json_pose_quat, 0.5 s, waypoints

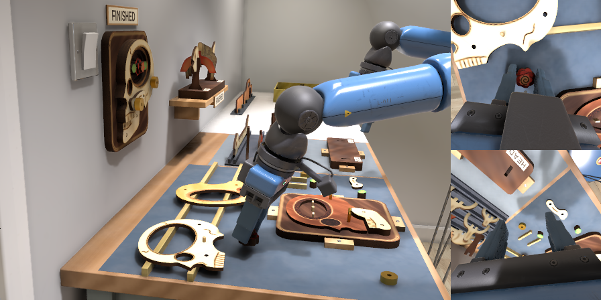R 325 -158 135, 25 6 -97, -79 58 -17, 62. L 533 338 38, 33 -9 -94, -27 -96 0, 32. Camera 454 1082 371, 15 -95 -25, -99 -17 3
{"right": {"position": [0.325, -0.158, 0.135], "rotation": [0.128, -0.455, 0.881, -0.033], "gripper": 0.062}, "left": {"position": [0.533, 0.338, 0.038], "rotation": [0.024, 0.976, -0.133, 0.173], "gripper": 0.032}}

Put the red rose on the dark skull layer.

{"left": {"position": [0.458, 0.220, 0.061], "rotation": [0.036, 0.966, -0.191, 0.172], "gripper": 0.029}}
